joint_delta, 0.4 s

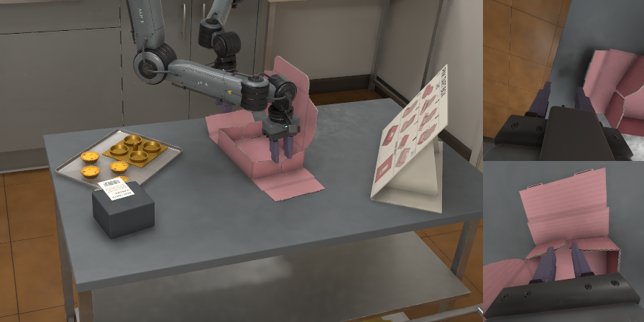R joints 3 0 -10 87 -46 -82 -91, 428 -111 61, 8 10 -99, -55 -83 -12, 32. L joints -15 26 -68 115 51 -84 76, 130 78 57, -1 1 -100, 83 -55 -1, 48. Torso joints 594. Base. Camera 1052 -1632 1006, -38 77 -51, 88 47 6

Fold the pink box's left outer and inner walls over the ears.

R500506490486507514501502 L400480592477451581467501 T499 B500500500
